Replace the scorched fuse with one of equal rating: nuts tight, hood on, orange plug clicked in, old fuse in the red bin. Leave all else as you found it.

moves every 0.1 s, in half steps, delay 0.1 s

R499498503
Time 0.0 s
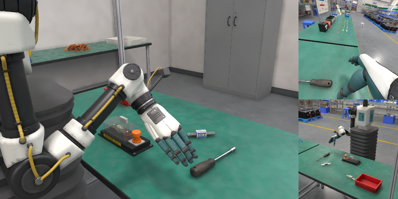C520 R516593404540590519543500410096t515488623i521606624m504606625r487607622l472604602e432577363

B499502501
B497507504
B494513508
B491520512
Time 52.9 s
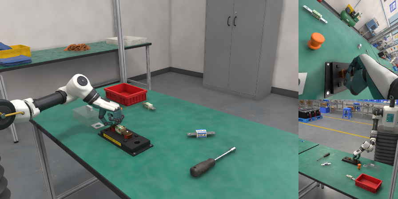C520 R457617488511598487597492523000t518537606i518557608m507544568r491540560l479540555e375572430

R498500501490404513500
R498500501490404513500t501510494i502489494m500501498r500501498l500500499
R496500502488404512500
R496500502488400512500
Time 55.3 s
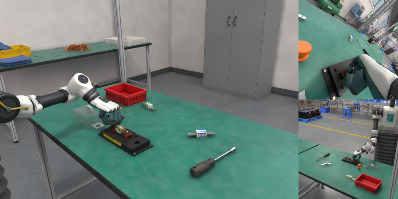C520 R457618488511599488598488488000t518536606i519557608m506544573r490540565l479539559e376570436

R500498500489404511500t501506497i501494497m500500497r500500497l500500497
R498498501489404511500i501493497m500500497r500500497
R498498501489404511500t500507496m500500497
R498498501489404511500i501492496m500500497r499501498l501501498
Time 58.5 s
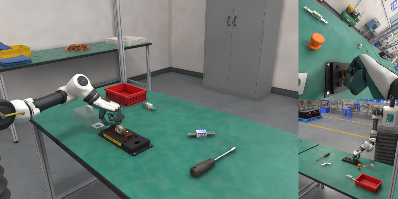C520 R457617488510599488597493523000t518537606i519557607m507544567r490540559l479539554e375572429

R498498501489406511500
R498498501489404511500
R498498501489402511500m500501498r499501499l500501499
R496500502489398511500
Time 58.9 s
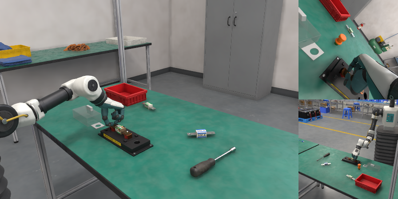C520 R458617489511599488558504581000t518537606i519557607m507544565r490541557l479540552e383573418

R496500502490398513500
R494500502488396514500r500501499l500501499
R494498501493424509500t501506497i501495498
R495498498499466507500t500499500i500500501r500499500l500499500
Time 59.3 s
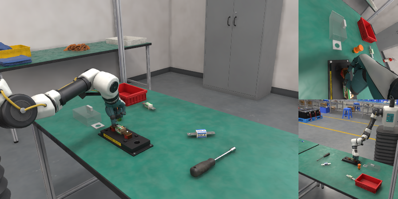C520 R458617490511599488488513598000t517537607i519557607m507545563r490542556l478541551e398567418

R497498497503518501500t500497500i499502500r500499501l500499501
R496496495508568492500
R496494495511594489500i500502500
R497492497512598488500
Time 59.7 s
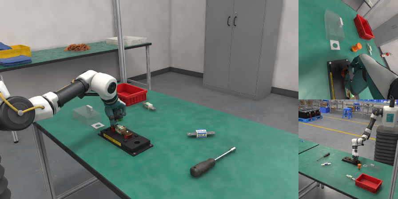C520 R458617489510599488513510599003t517534607i518559607m507545563r490541557l478541552e397568416

R497494499512600486500
R497496499510600487500
R496496500510600487500m500499502r500500501l501500501
R496496502510596487500m500499504r500500502l501499502
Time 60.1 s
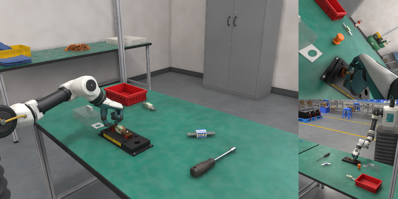C520 R457617488509599489577500563003t517534607i518560607m507545563r490541557l478541552e382574418

R496496502508596488500t500504500i500497501m499499511r500499509l501498507
R496498502508598488500t500505500i499501501l501499507
R496498502510602487500i500501500
R497496503506572489500
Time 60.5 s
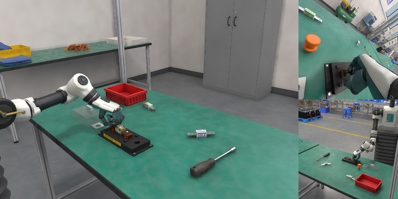C520 R457618488509599490599490495000t517537607i518560608m506543574r490540565l479539559e375572431

Rt501501498i501495499m500501500r500500499l500500499
R499498498497474503500i500494498m500500498r500500498l500500498
R501498497493428509500t501501498m500500497r500500497l500500498
R501496497489406511500t501503498i501496498m500500497l500500498
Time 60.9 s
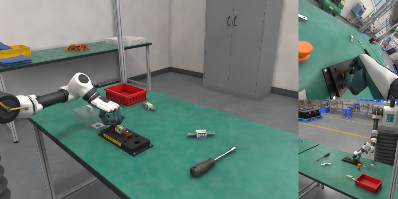C520 R457618489510599489599489489000t518536606i518558607m506543573r490540565l479539558e376570436

R499496498489404509500t500504498m500500497r500501498l500501498
R498498501491404508500t500505498i501495498m500500497r500501498
R499498503491404510500i501494497r500501498l501501498
R497498503490404513500t500505497i501493497m500501498r500500498
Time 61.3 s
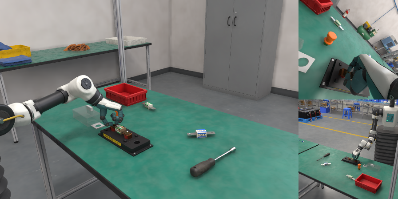C520 R458617488510599489582498557000t518537606i519558608m506543569r490541562l478540556e378574422

R497498503490400513500t500506497m500501498r500500498l500500498
R495500504492400512500t500507497i501492496r500501498
R494498502490398513500t500507496i501491495m500500498r500501498
R494498502490398513500l500500499
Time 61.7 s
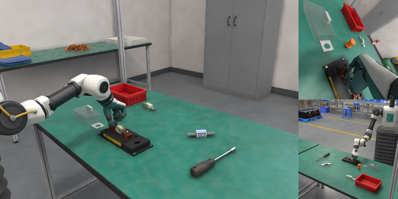C520 R458617489510599489522509597000t518537606i518558608m506544567r490542560l478540554e391571415

R494498502495426509500t501503498i501496498m501500500
Rt500499500i500501500m500500501r500499501l500500501
R495496498504524498500t500498500i500503500l500500501
R496496495508572494500
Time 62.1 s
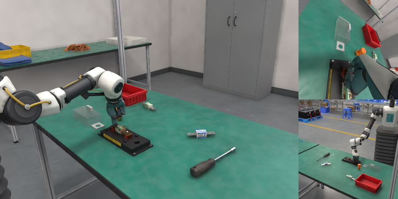C520 R458617490510599489483513598000t517537606i518558607m506544567r490541559l478540554e401565418

R498496494511594491500
R497496497511600489500m500500502r500500501l501500501
R497496499508600488500
R498496501508600488500r500500501
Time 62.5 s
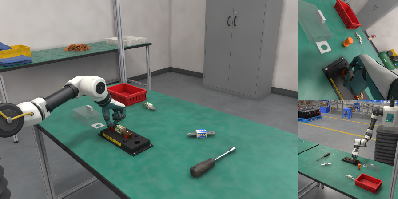C520 R457617488509599490550505586003t517535606i518561608m506544568r490541560l478540555e389572414

R498496501510600487500
R496496502510598487500
R494496501508600488500t500504501i500495501m500499506r500499505l500499505
R496496502508602488500
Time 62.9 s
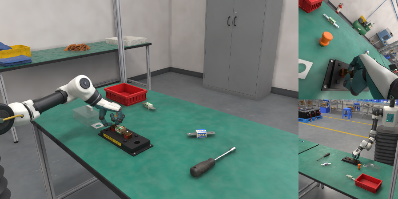C520 R457618488508599490595495530002t517535606i518560608m506544569r490541561l479540555e377574423

R497496503508598488500i499500500l500499503
R496494502505564491500t500499499i500498499
R497496499500526496500t502502497i501496498m500501499r500500499l500500499
Rt501501498i501495498m500500497r500500498l500501498
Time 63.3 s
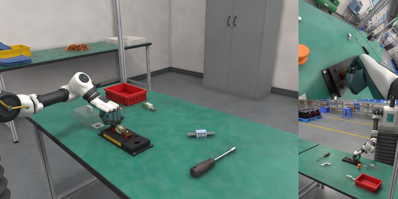C520 R457617488510599490595488473000t517537606i518558608m506543574r490540566l478539559e376569437

Rt501503498i501495498m500500497r500500497l501500497
R496498502498494501500t500505498i501495498m500500497r500500497l501501497
R498498501495460504500t500506497i501494497m500500497r500500497
R498500501493420509500m500500497r500500497l500500498
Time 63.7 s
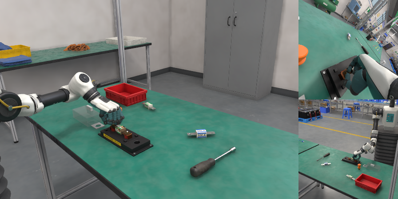C520 R457617488510599489597488477000t518536606i519557608m506544570r490540562l479540556e377569438

R499498498489402511500t501507497i501493496m500500497r500500497l500500498
R500498500489400511500t501507496i502492495m500500497l500500498
R500500500491400510500t501508496i502491495m500500497r500501498l500501498
R498500501491400510500
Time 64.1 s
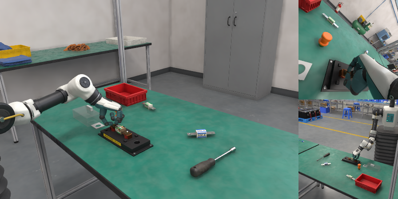C520 R458617488509599489589497546000t518537606i519557608m506544567r490540559l479540554e377573425

R496500502491404510500t501509495i501490495m500501498l500501499
R496500502491402510500r499501499
R494500502489400511500t501510494i501489494
R494500502489396511500
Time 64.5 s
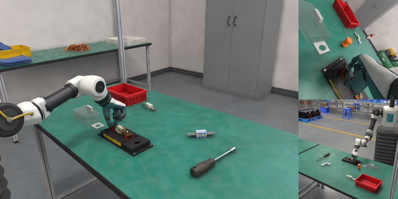C520 R458617489510599489535506593000t518537606i520557608m506544564r490541558l478541552e388572415

R494500501492402512500t501509495i500491495r500501499l500500499
R493498499495438509500t501503499i500497499r501500500l500500499
R495498498499484503500t500499500i500501500l500500501
R496500495505540496500t501497500i501503500r500499501l500500501
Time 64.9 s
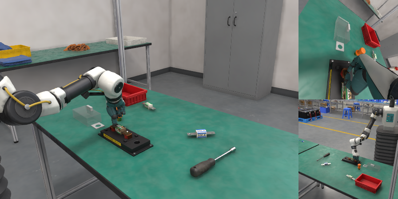C520 R458617490510599489481512597000t517536607i519556608m506544564r490542557l478541552e402565418

R495498493509580492500t500497500
R496494495511596489500
R497494499511602489500
R497496499511602489500i501499500
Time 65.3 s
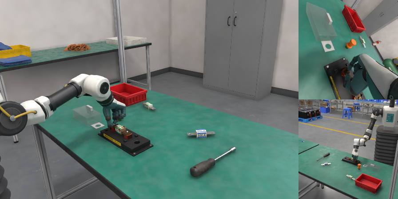C520 R457617489509599490538506592004t518533606i519560608m506544564r490541558l478541553e392571414

R497496499508598488500
R497498499508598488500
R497496499508600488500t500501500
R496496500508602488500t500505500i498500500m500499510r500499508l501498507
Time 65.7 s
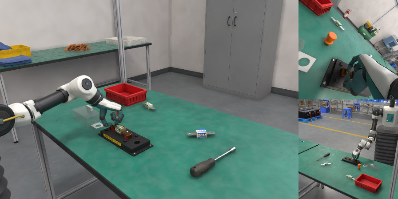C520 R457618488508599490591497542004t518533607i520560608m506544564r490541558l478541553e378574421

R494496502508602488500
R495494504508590488500r500500506
R499494503503552492500t500498500
R499496498499504498500t500501498i500496498m500500499r500500499l500500499
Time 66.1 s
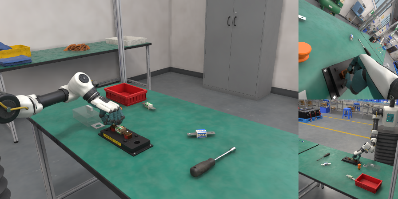C520 R456617489509599491596489475000t517537607i519560608m506543574r490540566l479539560e376570436

R501498497495448504500m500500498r500500498l500500498
R501498497491410510500t501503498i501496498m500500497r500500497l500500497
R501496497489398511500t501504498i501496499m500500497
R500496500491400510500t501505498m500500497r500501498l501501498
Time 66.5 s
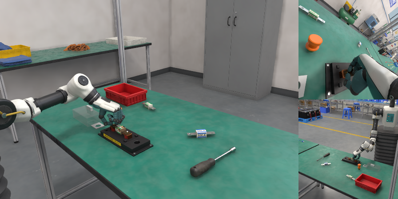C520 R457617488509599490598493518000t518536606i519558607m506543571r490540563l478539557e376572430

R499496503491400510500i500495498m500500497r500501498l501501498
R497498503491398510500t500506498i501493497r500501498
R497498503493398509500t500506497i501492496m500501498r500501498l500500498
R495498504493398509500t500506497r500501498
